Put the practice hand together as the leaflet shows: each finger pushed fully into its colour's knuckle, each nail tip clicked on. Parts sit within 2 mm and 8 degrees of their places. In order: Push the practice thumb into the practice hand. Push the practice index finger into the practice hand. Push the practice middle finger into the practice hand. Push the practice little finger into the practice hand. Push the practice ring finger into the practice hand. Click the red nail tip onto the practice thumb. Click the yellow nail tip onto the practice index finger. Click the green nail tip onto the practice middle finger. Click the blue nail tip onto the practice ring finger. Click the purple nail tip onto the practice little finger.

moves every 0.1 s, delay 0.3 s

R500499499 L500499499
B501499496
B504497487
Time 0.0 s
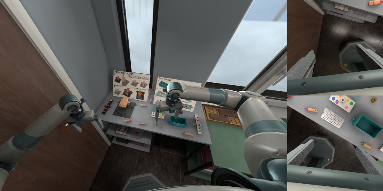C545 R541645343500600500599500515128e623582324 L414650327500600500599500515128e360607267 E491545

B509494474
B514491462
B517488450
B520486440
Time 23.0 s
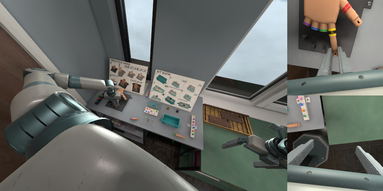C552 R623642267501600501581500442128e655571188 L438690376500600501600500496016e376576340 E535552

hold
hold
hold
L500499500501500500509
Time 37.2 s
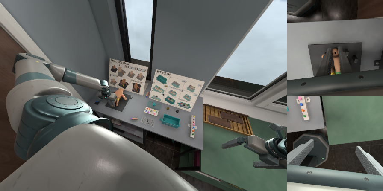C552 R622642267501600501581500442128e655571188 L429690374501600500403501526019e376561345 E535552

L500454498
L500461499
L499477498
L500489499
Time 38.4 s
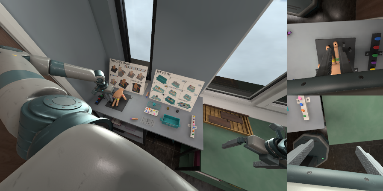C552 R622642267501600501581500442128e655571188 L429668374501600500403501526019e369550339 E535552

B503509485
hold
hold
hold
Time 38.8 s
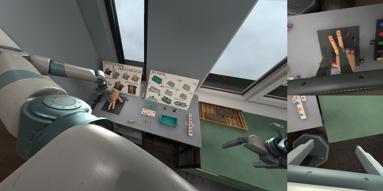C552 R623642267501600500581500442128e655571187 L429669374501600500403501526019e370550338 E535552

hold
hold
hold
hold
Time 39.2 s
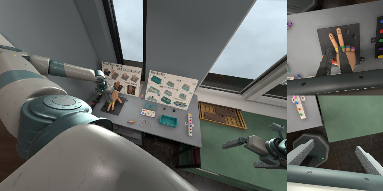C552 R623642267501600501581500442128e655571188 L429668374501600500403501526019e369550339 E535552

hold
hold
hold
hold
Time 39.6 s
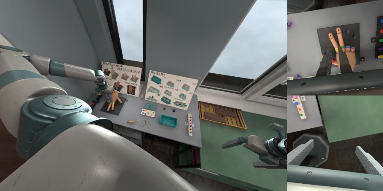C552 R623642267501600500581500442128e655571188 L429669374501600500403501526019e370550338 E535552

L509500493500502500508
L519502485500506500500
L533503475500518500500
L542504468500531500500
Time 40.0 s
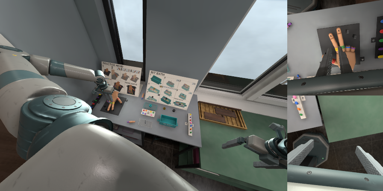C552 R623642267501600501581500442128e655571188 L429668374501600500403501526019e370550339 E535552

L552505461500544501500
L557507456500553501500
L560507454500557501500
L560507454500558500500
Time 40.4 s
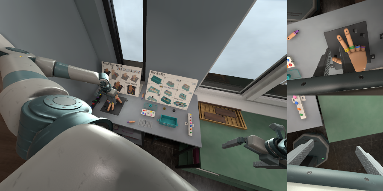C552 R623642267501600501581500442128e655571188 L441670365501600500413501550027e374557344 E535552

L559507455500551500500e547543529
L557509457500541500500
L546516465500525500500
L532524475
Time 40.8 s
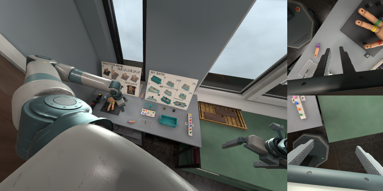C552 R622642267501600500581500442128e655571188 L462673349500600500466500594027e387571353 E535552

L516527486
L506523494
L500514498
hold
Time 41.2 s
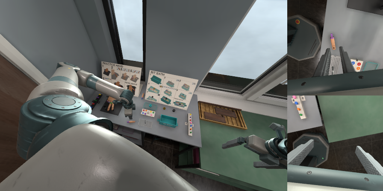C552 R622642267501600501581500442128e654571188 L476678338499600500495500600027e399582358 E535552

hold
hold
L500511501
L500522501500499500500
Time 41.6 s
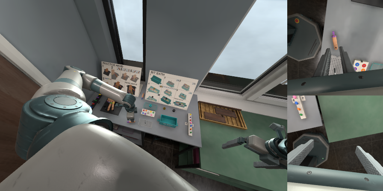C552 R622642267501600501581500442128e655571188 L478684337500600500494500600027e402586358 E535552

L500531501
L500531500
L500526500
L500520499
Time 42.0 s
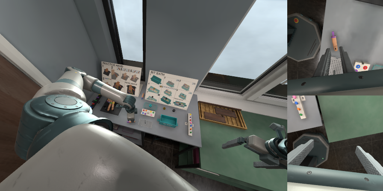C552 R622642267501600501581500442128e655571188 L478689337500600500494500600027e403588358 E535552

L499511499
hold
hold
hold
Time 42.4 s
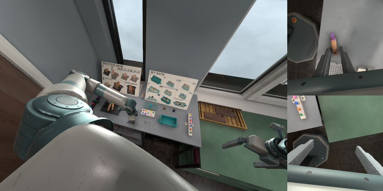C552 R622642267501600501581500442128e655571188 L478698337500600500493500600027e405593356 E535552

hold
hold
L499500500
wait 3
L499499500500499500473
hold
hold
L500499499
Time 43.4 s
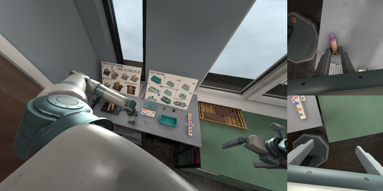C552 R622642267501600501581500442128e655571188 L478699337500600500493500600014e405593356 E535552

L500497499
L500487499
L499475499
L499459499
L498450500500497500500
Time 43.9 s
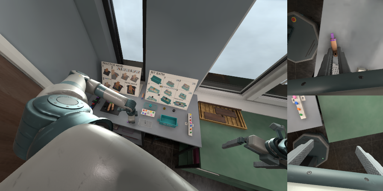C552 R622642267501600501581500442128e655571188 L478699337500600500493500600014e405593356 E535552

L489448504500485500500
L478455509500471500500
L469471513500456500500
L466486515500447500500
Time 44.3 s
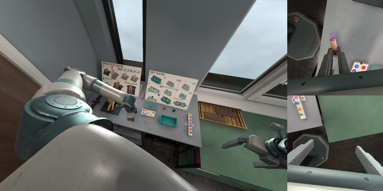C552 R622642267501600501581500442128e655571188 L478684338500600500490500600014e402587357 E535552

L466496514500443500500
L467499515500442500500
L468499514500442500500
L468499514500441500500
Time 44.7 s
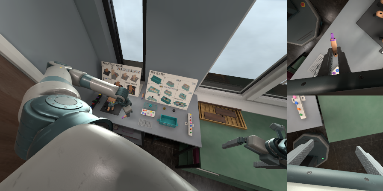C552 R622642267501600501581500442128e655571188 L468675342500600500440500580014e391577354 E535552

L468499513500441500500
L469499513501441500500
L469499514501442501500
L468500514500442501500
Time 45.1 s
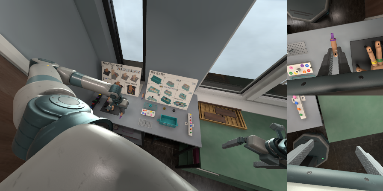C552 R622642267501600501581500442128e655571188 L455674348500600500401500511014e379567347 E535552

L468499514500442500500
L469499513500441500500
L469499513500441500500
L469499513500441500500
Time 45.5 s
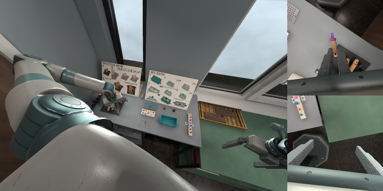C552 R622642267501600501581500442128e655571188 L445675353500600500413500450014e375562344 E535552

L468499514500441500500
L469499513501442500500
L469499513500442500500
L468499513500442500500
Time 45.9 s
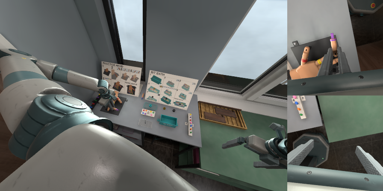C552 R623642267501600501581500442128e655571188 L434675358500600500469500405014e371554340 E535552

L465499515500442500500
L462499517500444501500
L460499517500454501500
L461499517500467500500e494491492
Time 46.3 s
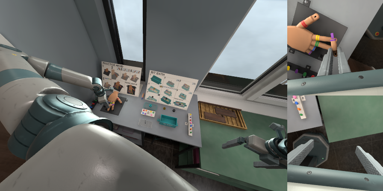C552 R623642267501600501581500442128e655571188 L423675364500600500540500408014e369548338 E535552

L467499514501482500500
L476498511
L486498505
hold
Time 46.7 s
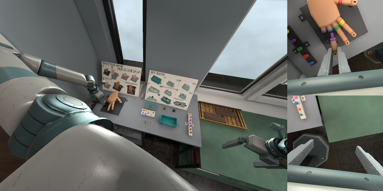C552 R623642267501600501581500442128e655571188 L409675370500600500581500442014e367543335 E535552

hold
hold
hold
hold
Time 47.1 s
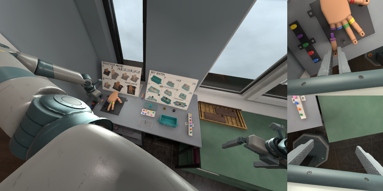C552 R623642267501600501581500442128e655571188 L404674372500600500583500445014e366542333 E535552

hold
L501499498
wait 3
L500508498
L500517498501501500500
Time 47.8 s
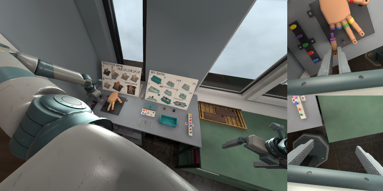C552 R623642267501600501581500442128e655571188 L405675372500600500583500444014e366542333 E535552

L500527498
L500530499502501500500
L501527500
L501521500
L501512501
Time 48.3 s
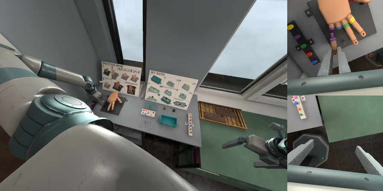C552 R623642267501600501581500442128e655571188 L405680372500600501583500444014e367545335 E535552

L502507501
L502502503
L503500504
L504499506
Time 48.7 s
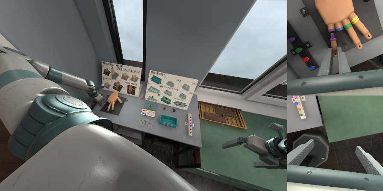C552 R623642267501600501581500442128e655571188 L405688372500600502583501444014e369551338 E535552

L506500507
L506499507
L504499506
L503499503
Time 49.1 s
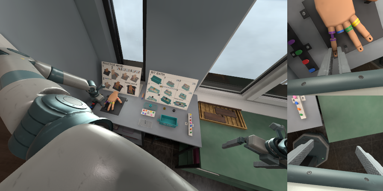C552 R623642267501600501581500442128e655571188 L406689374500600502582501443014e370553339 E535552

L502499502
hold
hold
hold
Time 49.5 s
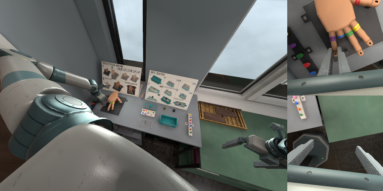C552 R623642267501600501581500442128e655571188 L408690376500600502583501444014e370554339 E535552

L500499499500500500509
hold
L500499499500500500510
L500499499500500500503
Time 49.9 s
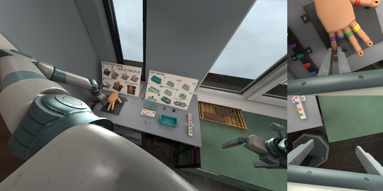C552 R623642267501600501581500442128e655571188 L408690376500600502582501443014e371554340 E535552

hold
hold
L500497499
L500489499
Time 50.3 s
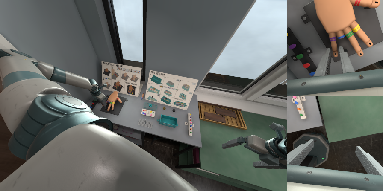C552 R623642267501600501581500442128e655571188 L408690376500600501582501443017e371554339 E535552

L501477499
L507465500500504500500
L516459501500509501505
L532467505499523502500
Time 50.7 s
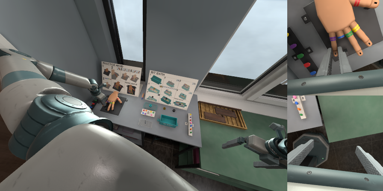C552 R623642267501600501581500442128e655571188 L408688376500600501582501443018e370554339 E535552

L546480508498538504500
L553493510497550505500
L553498511498555506500
L550499512500556506500
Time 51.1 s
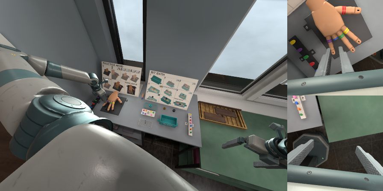C552 R623642267501600501581500442128e655571189 L415675378499600501571502430023e369548338 E535552

L549498511501557506500e527531523
L549498511502557506500e528527523
L551498512503557506500
L552499513505557505500
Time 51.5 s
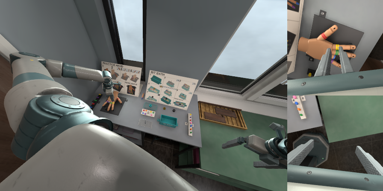C552 R622642267501600500581500442128e655571188 L433675382492600502512503401023e375559344 E535552

L552499512505557504500
L552499513506557503500
L553499513506557502500
L555499514507557501500
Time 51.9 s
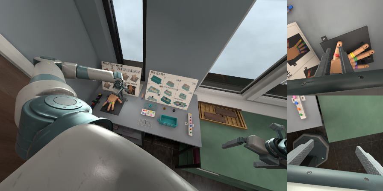C552 R622642267501600500581500442128e655571188 L454674387491599514437506423023e387570353 E535552

L555499515507556500500
L559498520506550499500
L560498527505541498500e534509518
L556500537503525498500e541509521
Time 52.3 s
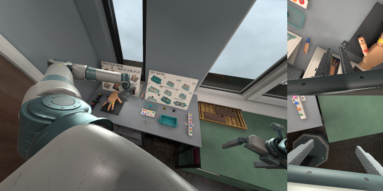C552 R622642267501600501581500442128e655571188 L471674391501597523404507475023e393574357 E535552

L545503544502512499500
L532511541
L520519531
L511522519
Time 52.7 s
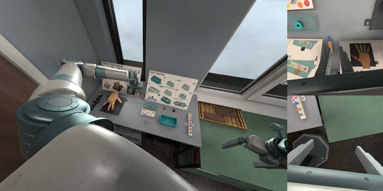C552 R622642267501600501581500442128e655571188 L492675402514596525402509520023e404578363 E535552

L504520510
L501512503
hold
hold
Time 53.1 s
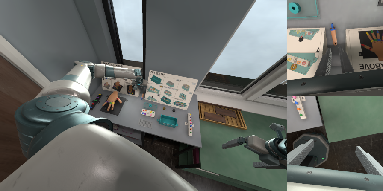C552 R622642267501600501581500442128e654571188 L499682413514596525403509522023e417583366 E535552

L499500499500500500500
hold
hold
L501509502
L503520505
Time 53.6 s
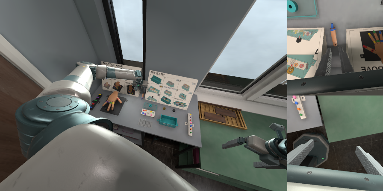C552 R622642267501600501581500442128e655571188 L499684413514596525403509522023e418584366 E535552

L504529507
L504530508
L503525506
L502518504
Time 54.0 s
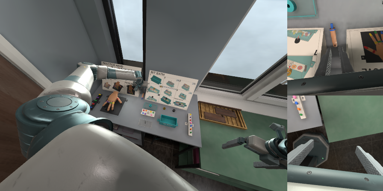C552 R622642267501600501581500442128e655571188 L500688415514596525403509522023e421588366 E535552

L501510502
hold
hold
hold
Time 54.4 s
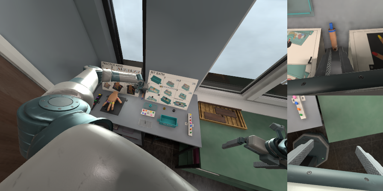C552 R622642267501600501581500442128e654571188 L501697417514596525403509522023e424591366 E535552

L500499499500500500477
hold
hold
hold
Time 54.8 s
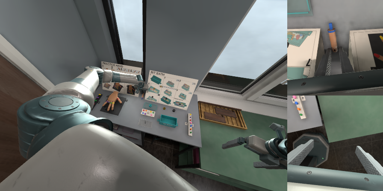C552 R622642267501600501581500442128e655571188 L501698417514596525403509522023e425592366 E535552

L499497499
L498488496
L496476493
L494461489
